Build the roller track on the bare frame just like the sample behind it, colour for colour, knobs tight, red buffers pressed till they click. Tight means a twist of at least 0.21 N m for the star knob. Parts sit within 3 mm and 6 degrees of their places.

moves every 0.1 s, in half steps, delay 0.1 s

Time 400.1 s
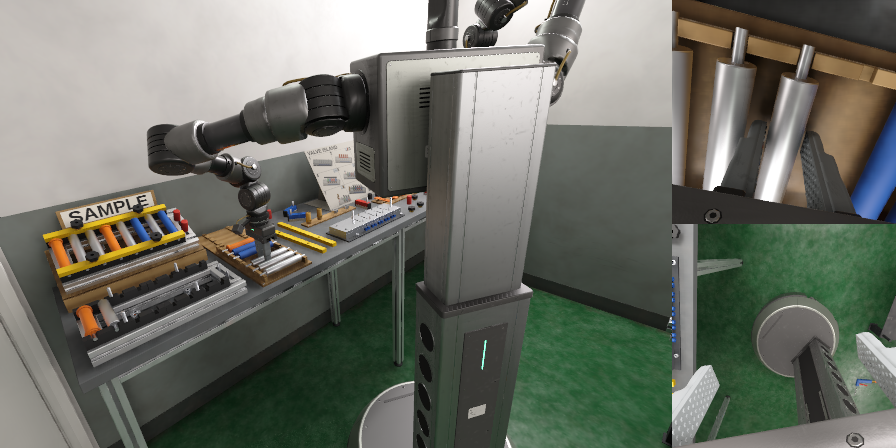C522 R609529533500600500592500462110e662430505 L435627493500600500430500571029e403528451

L500500500501500498485
hold
L500500500500500500500
hold
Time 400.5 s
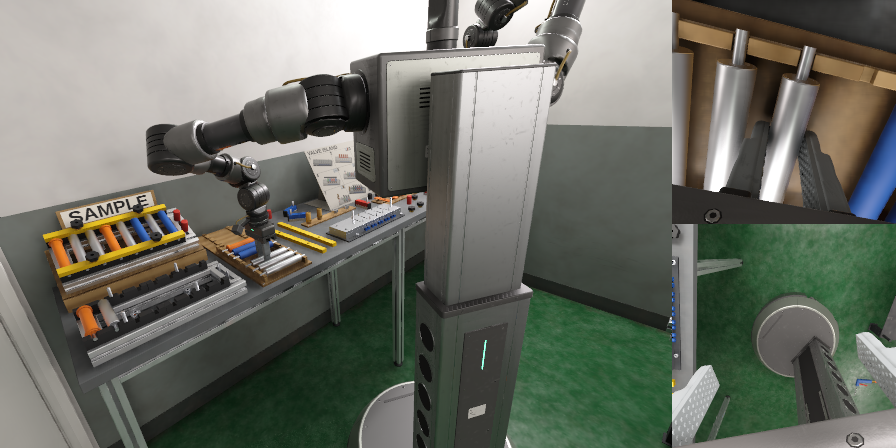C522 R609529533500600500592500462110e662430505 L435627493500600500430500571024e403528450

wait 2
L498480499
L498456496500498500500
L491420489500494500500
L480396479500486500500
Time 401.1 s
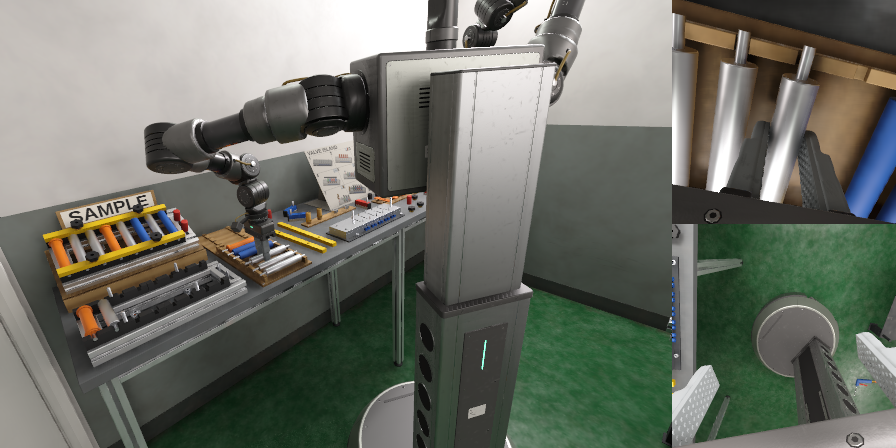C522 R609529533500600500592500462110e662430505 L435623493500600500430500571024e402526449

L464390461500476500500
L447400442500464500500
L432424425502454501500
L420444414502446501500
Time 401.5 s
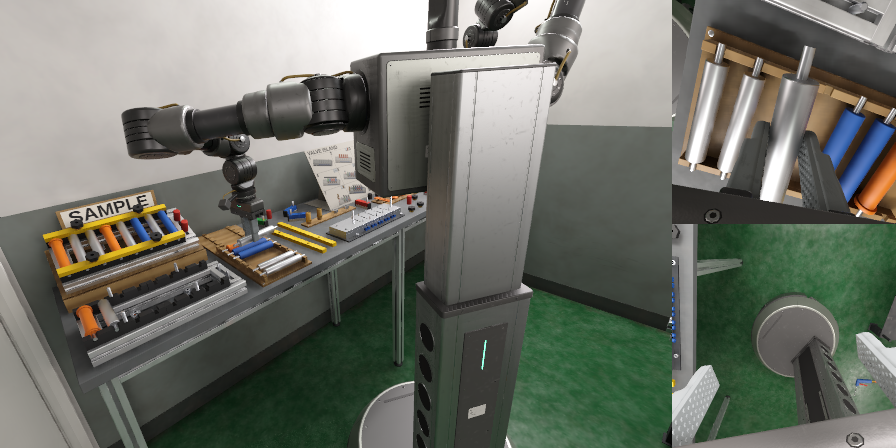C522 R609529533500600500592500462110e662430505 L429603485500600501420500559024e400516435

L413466407502442501500
L413482404502442501500
L413494404502440501500
L411498403502440501500
